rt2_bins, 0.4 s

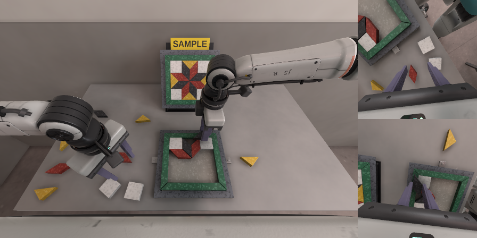R 412 -95 58, 0 0 -100, -100 0 0, 32. L 293 183 56, 3 -1 -100, -88 47 -3, 70. Base. Head 0 53. Camera 145 0 496, 61 0 -79, 0 -100 0

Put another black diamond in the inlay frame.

0 128 128 128 128 128 128 210 135 155 124 129 133 113 116 128 128 128 128 128
